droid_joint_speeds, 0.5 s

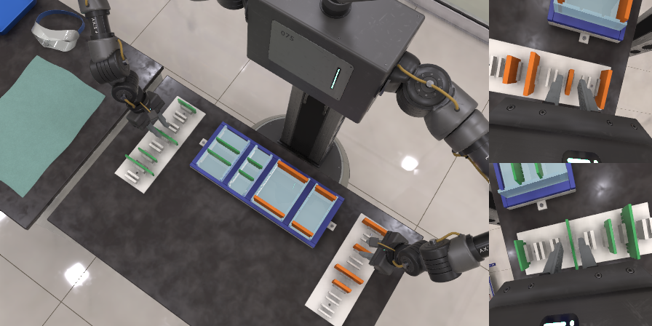R joints 79 68 -117 115 -40 0 -140, 369 -335 69, 0 43 -90, 100 0 0, 30. L joints 75 78 -114 115 -41 3 -149, 327 390 67, 0 -44 -90, -100 0 0, 30. Torso joints 872. Base. Camera 712 204 1454, -27 -18 -95, -57 82 1

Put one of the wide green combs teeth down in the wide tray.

[-0.11, -0.05, -0.01, -0.09, 0.10, -0.01, -0.06, 0.73, -0.03, -0.07, -0.13, -0.09, 0.15, -0.01, -0.05, 0.73, -0.001, 0.000, 0.000, 0.000]
